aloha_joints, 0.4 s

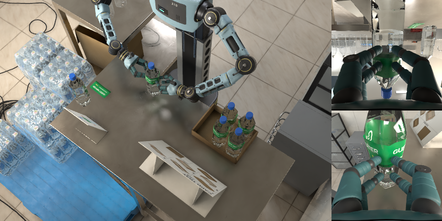R joints 35 52 -72 109 127 -32 3, 366 0 142, 0 94 -34, 100 0 0, 16, tips 19 -17 131, 19 15 130, -19 13 130, -19 -14 130. L joints 38 67 -76 106 -31 44 -18, 366 106 143, -1 -94 -33, 100 -1 0, 16, tips 19 16 131, 19 -16 131, -19 -17 131, -19 18 131. Torso joints 835. Base. Camera 1164 836 1840, -35 -31 -88, -59 80 -5
[0.668, 1.174, -1.324, 1.853, -0.541, 0.762, -0.320, 0.14, 0.019, 0.016, 0.131, 0.019, -0.016, 0.131, -0.019, -0.017, 0.131, -0.019, 0.018, 0.131, 0.612, 0.912, -1.264, 1.895, 2.215, -0.560, 0.051, 0.15, 0.019, -0.017, 0.131, 0.019, 0.015, 0.130, -0.019, 0.013, 0.130, -0.019, -0.014, 0.130, 0.835, 0.000, 0.000, 0.000]

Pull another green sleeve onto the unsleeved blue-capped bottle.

[0.667, 1.162, -1.331, 1.844, -0.551, 0.758, -0.320, 0.14, 0.019, 0.016, 0.131, 0.019, -0.015, 0.131, -0.019, -0.015, 0.131, -0.019, 0.010, 0.129, 0.613, 0.900, -1.268, 1.881, 2.210, -0.560, 0.051, 0.12, 0.019, -0.015, 0.131, 0.019, 0.014, 0.130, -0.019, 0.013, 0.130, -0.019, -0.013, 0.130, 0.835, 0.000, 0.000, 0.000]
